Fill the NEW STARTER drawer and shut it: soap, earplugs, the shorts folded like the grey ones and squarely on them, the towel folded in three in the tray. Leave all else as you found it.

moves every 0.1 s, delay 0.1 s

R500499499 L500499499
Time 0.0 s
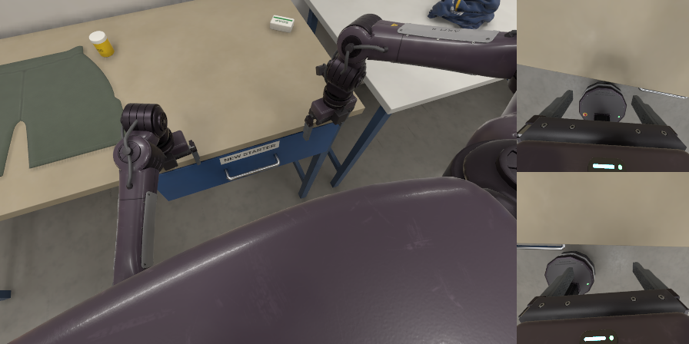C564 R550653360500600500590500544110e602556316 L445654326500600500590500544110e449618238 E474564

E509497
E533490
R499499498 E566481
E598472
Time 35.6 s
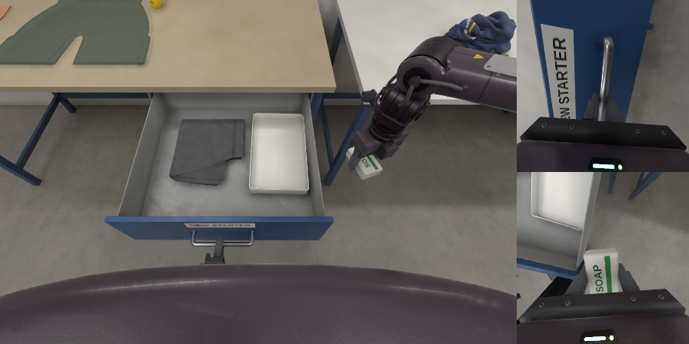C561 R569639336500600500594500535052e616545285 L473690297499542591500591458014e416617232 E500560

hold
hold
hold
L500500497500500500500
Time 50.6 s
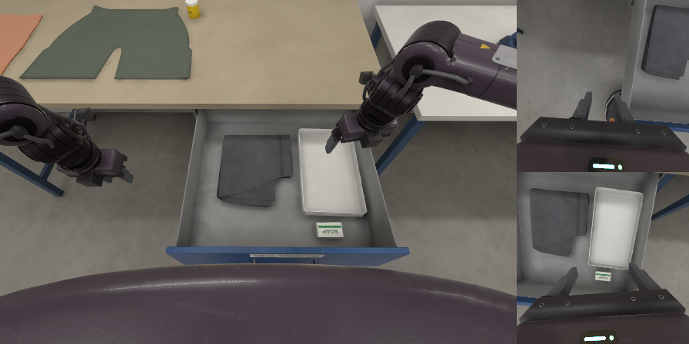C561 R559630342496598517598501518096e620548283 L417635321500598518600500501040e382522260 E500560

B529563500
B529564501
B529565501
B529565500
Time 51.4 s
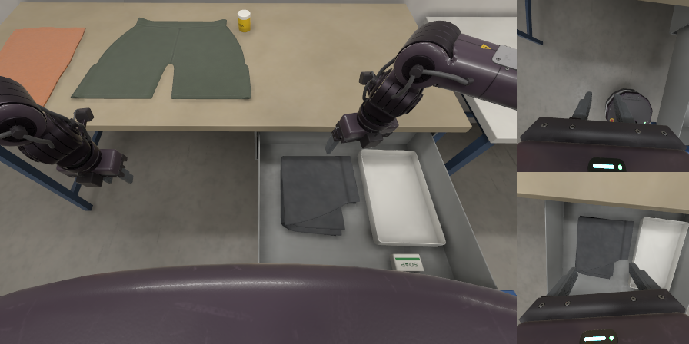C561 R559630342496598517598500518096e621548283 L417635321500598518600500501040e383522259 E500560

B526558500
B525556500
B524553500
B523550500
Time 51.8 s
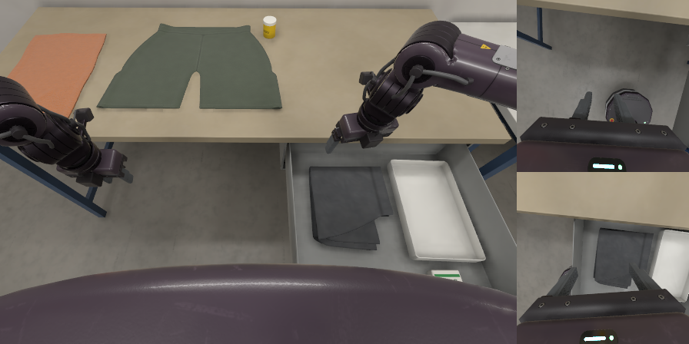C561 R559630342497598517598500518096e620548283 L417635321500598518600500501040e383522259 E500560

B521546500
B518541500
B516536500
B514532500
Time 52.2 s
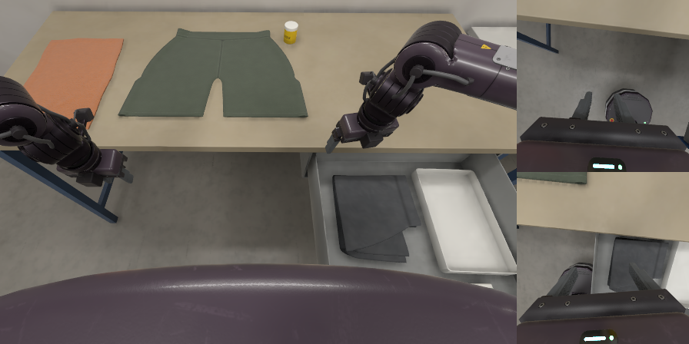C561 R559630342497598517598500518096e620548283 L417635320500598517600500501040e382522259 E500560

B512527500
B510522500
B508516501
B505511500
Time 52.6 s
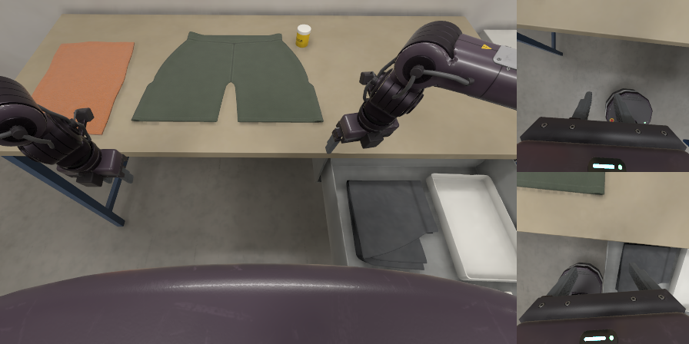C561 R559630342497598517598500518096e619548283 L417635321500598518600500501040e381522260 E500560

hold
B502501500
B505500500
B510501500
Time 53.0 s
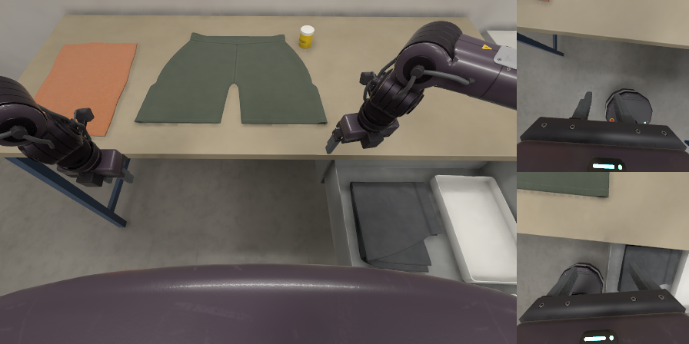C561 R559630342496598517598500518096e617548284 L417635321500598518600500501040e380522261 E500560

B516503500
B521504501
B525504500
B530504500
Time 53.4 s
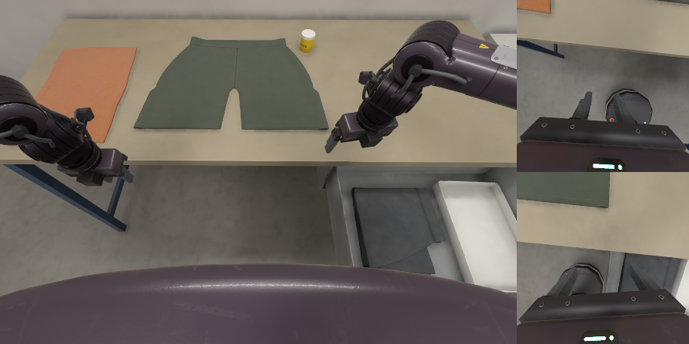C561 R559630343496598517598500518096e617548283 L417635321500598517600500501040e380522260 E500560

B534505500
B537506500
B540506500
B543506500
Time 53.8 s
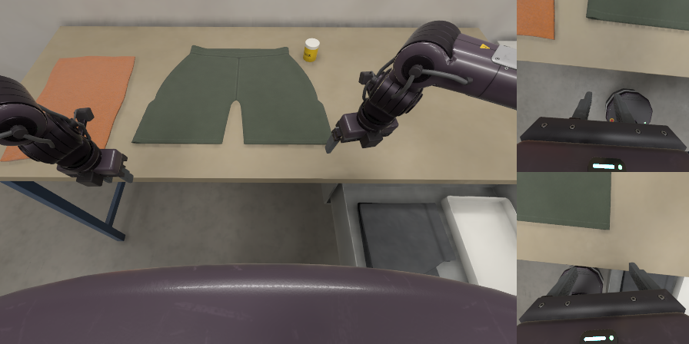C561 R559630342496598517598500518096e617548283 L417635321500598518600500501040e379522259 E500560

B546507501
B548507501
B550507500
B551507500
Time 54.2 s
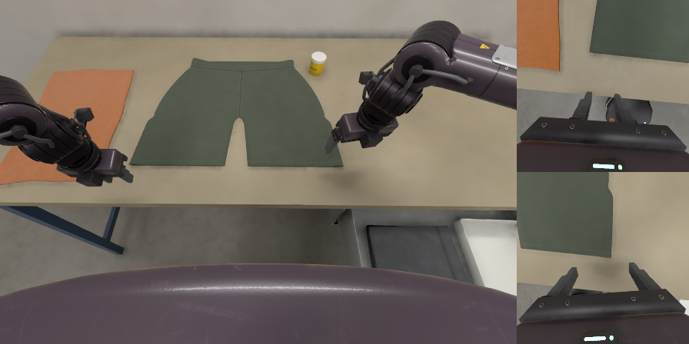C561 R559630342496598517598500518096e617548282 L417635321500598518600500501040e380522258 E500560

B551508500
B552508500
B552508500
B551508501
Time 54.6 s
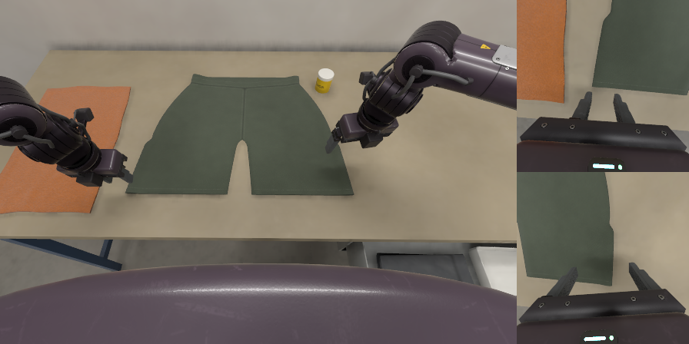C561 R559630342496598517598500518096e617548281 L417635321500598518600500501040e380522258 E500560

B549507501
B548507500
B546507500
B543506500
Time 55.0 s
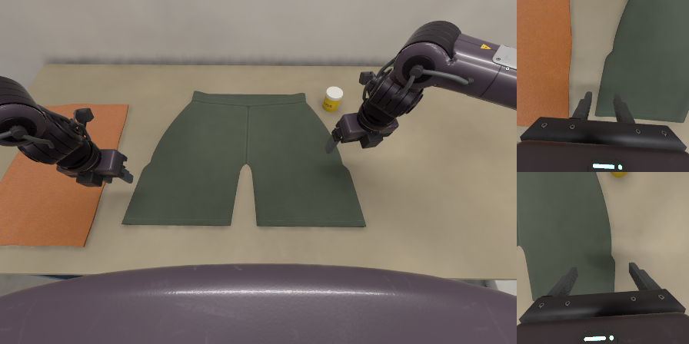C561 R559630342496598517598500518096e617548281 L417635321500598518600500501040e380522258 E500560

B540506500
B537506500
B533505500
B529504500
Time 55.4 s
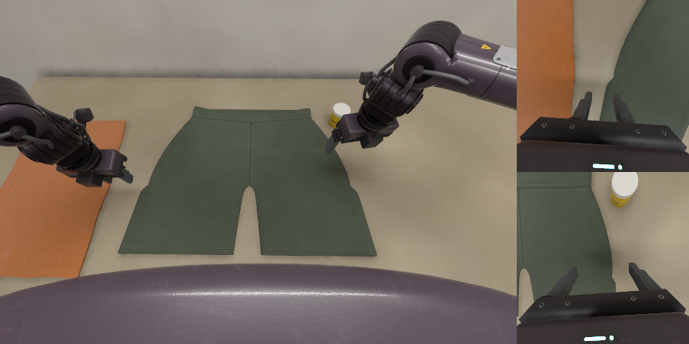C561 R559630342496598517598500518096e617548282 L417635320500598517600500501040e380522258 E500560

B525504500
B520503500
B515502500
B510501500
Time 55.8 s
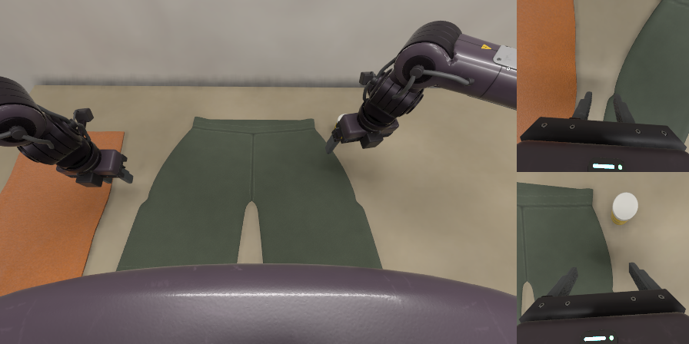C561 R559630341496598517598500518096e617548282 L417635320500598517600500501040e379522259 E500560

B505501500
hold
hold
hold
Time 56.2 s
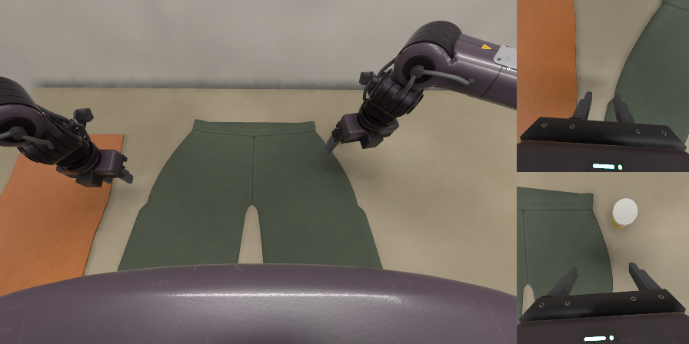C561 R559630342496598517598500518096e617548284 L417635320500598518600500501040e379522260 E500560

hold
hold
E500495
E500483
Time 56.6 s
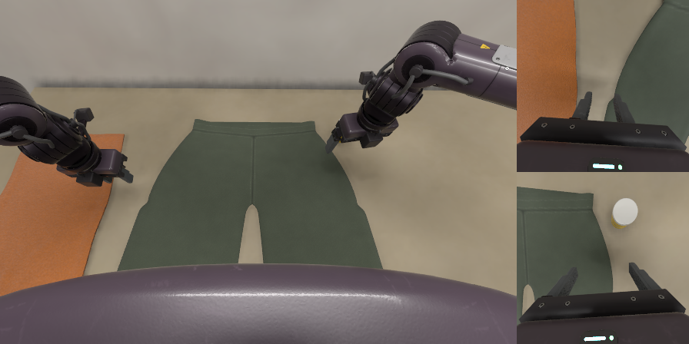C561 R559630342496598517598500518096e617548284 L417635321500598517600500501040e379522261 E500560

E500474
E500477
hold
hold
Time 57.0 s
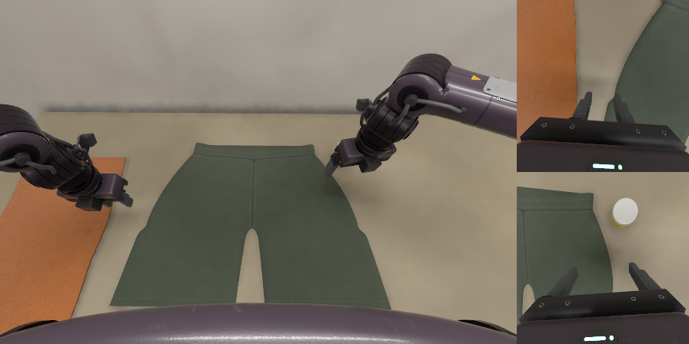C556 R559631341496598517598500518096e617549283 L417636319500598518600500501040e379524259 E500555

hold
hold
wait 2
R503501505499501500497
R505503513498502500496
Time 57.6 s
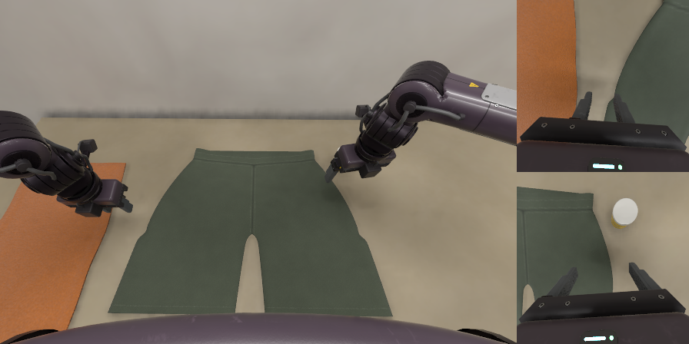C555 R559632340496598517598500518096e617549283 L417637319500598518600500501040e379524259 E500554

R507505521497504500500
R508506527496505499500e483498520
R510508532495505499500e475493524
R511508535494506499494e470491527
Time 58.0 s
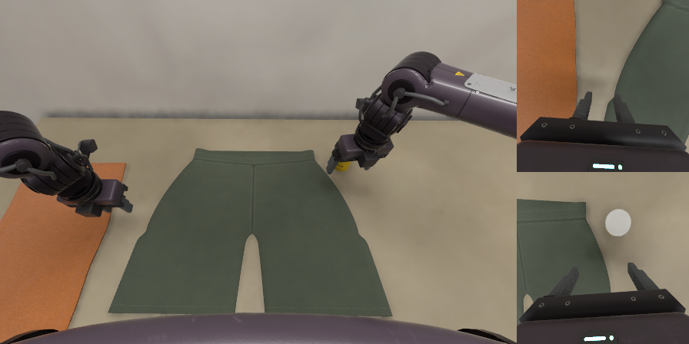C555 R561634349498599512599501513092e612550288 L417637319500598518600500501040e379524259 E500554

R512508536494506499500e465492528
R512508536495505499500e459495528
R511512530496505499500
R508517522497504500500
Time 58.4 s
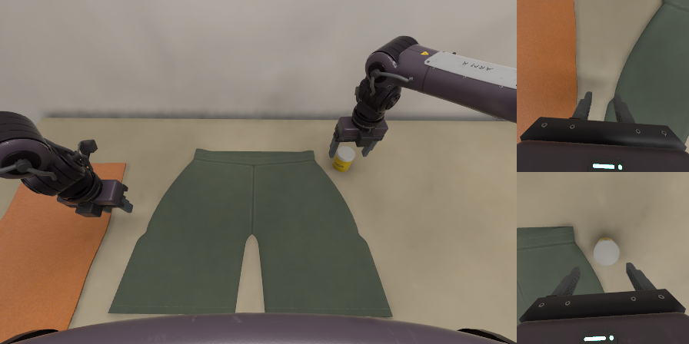C555 R566639366499600503600500505086e597546300 L417637319500598518600500501040e379524259 E500554

R505521511499502500500
R503520504
R502519499
R501519498
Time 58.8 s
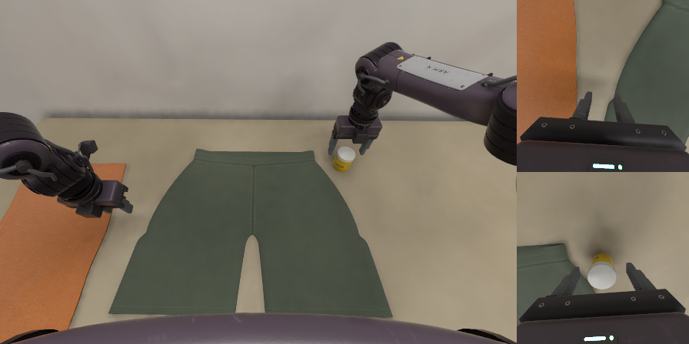C555 R569647372500600500600500501086e587552304 L417637319500598518600500501040e380524259 E500554

R500517498
R500514498
R500510499
R501507498
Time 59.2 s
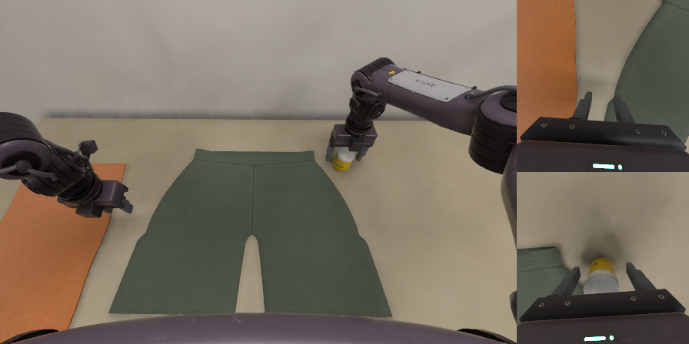C555 R569655372500600500600500501086e585557305 L417637319500598518600500501040e379524259 E500554

R501503498
hold
hold
hold
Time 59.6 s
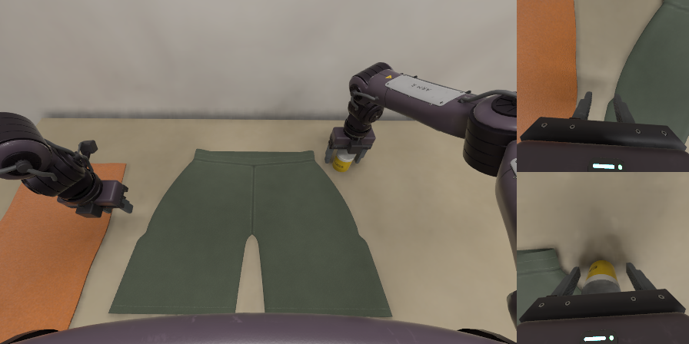C555 R568657373500600500600500501086e585558305 L417637319500598518600500501040e379524259 E500554

hold
hold
R501499497
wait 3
R500500498500500500460
R500500498500500500460
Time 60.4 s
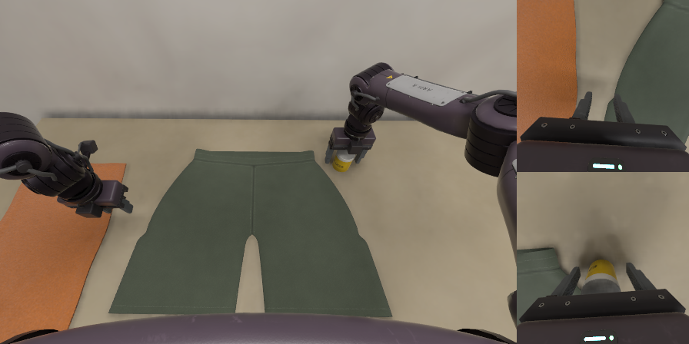C555 R569657372500600500600500501086e585558305 L417637319500598518600500501040e379524259 E500554

R501499498500500500460
R501499498
hold
R500499498500500500468
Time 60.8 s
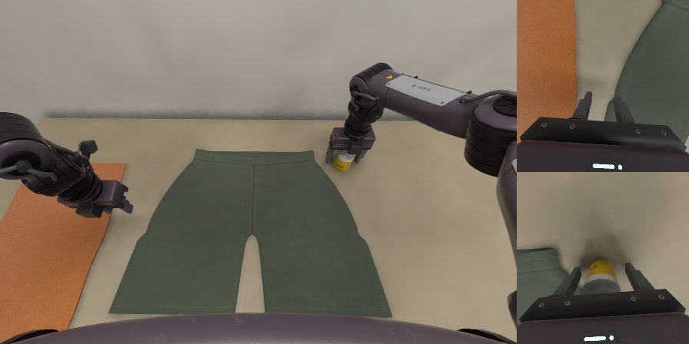C555 R569657372500600500600500501075e585558305 L417637319500598518600500501040e379524259 E500554

hold
hold
hold
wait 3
R501494498
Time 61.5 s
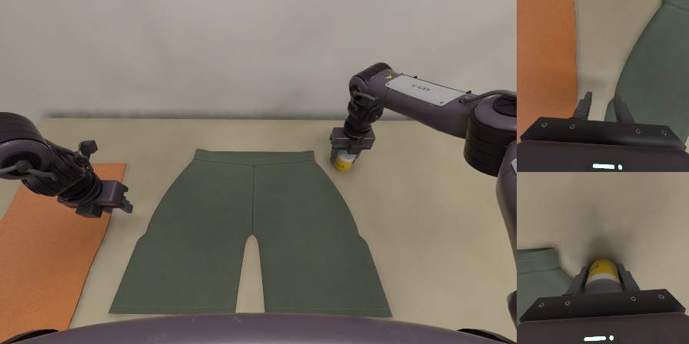C555 R568657372500600500600500501053e585558305 L417637319500598518600500501040e379524259 E500554

R501488497
R501481496
R500476495
R501472491
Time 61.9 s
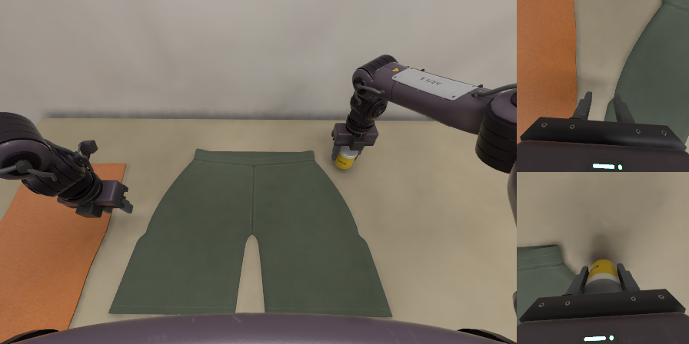C555 R568651371500600500600500501053e587555304 L417637319500598518600500501040e379524259 E500554

R501472487e513483494
R502479475e522485488
R502487464e527486483
R502492459e529487480
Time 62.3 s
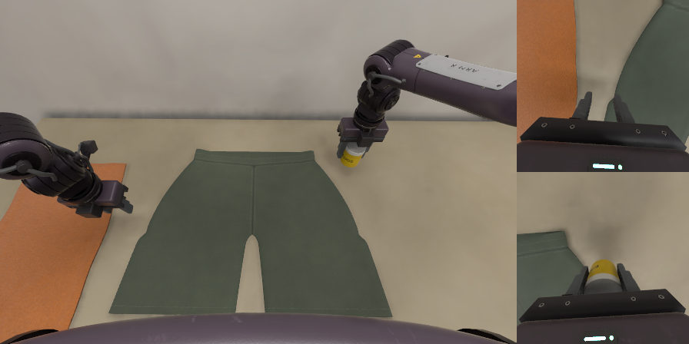C555 R569641363500600500600500501053e596548300 L417637319500598517600500501040e380524259 E500554

R503495456e527492479
R503495457e524495479
R502497458
R502496463
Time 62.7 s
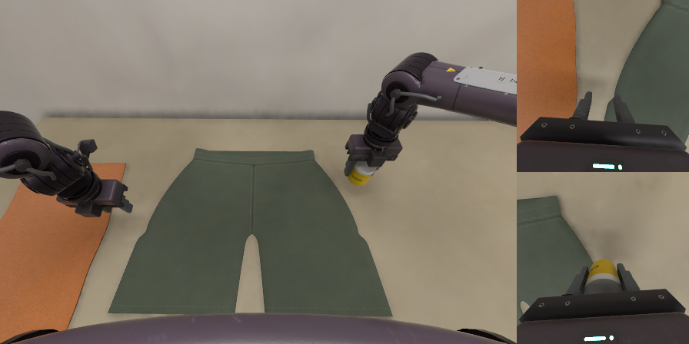C555 R570638345500600501600500501053e609543290 L417636319500598518600500501040e379524259 E500554

R501496469
R501497476
R501498483
R501499491
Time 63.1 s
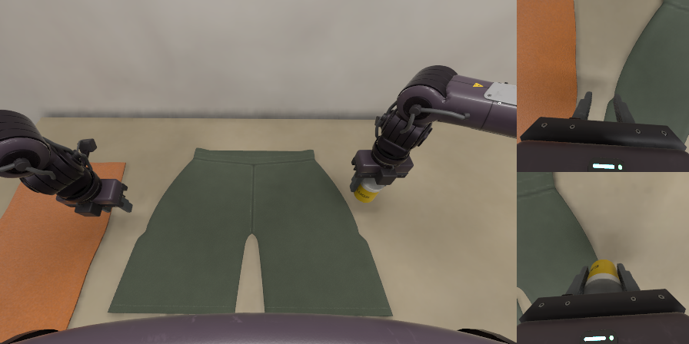C555 R570637333500600500600500501053e617543282 L417636319500598518600500501040e379524259 E500554

hold
hold
hold
hold
B499499498
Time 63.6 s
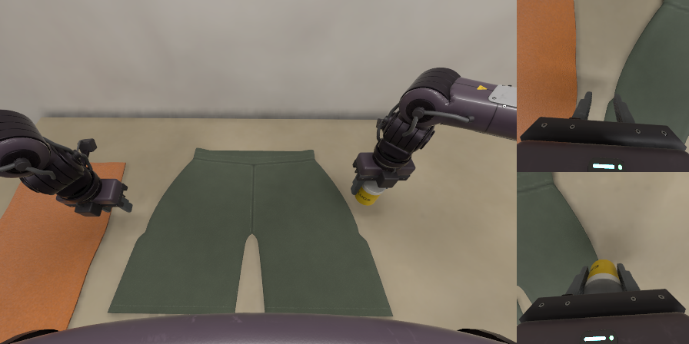C555 R570637332500600500600500501053e618543281 L417636319500598518600500501040e379524259 E500554

B496497492
B492495482
B488492472
B485489464
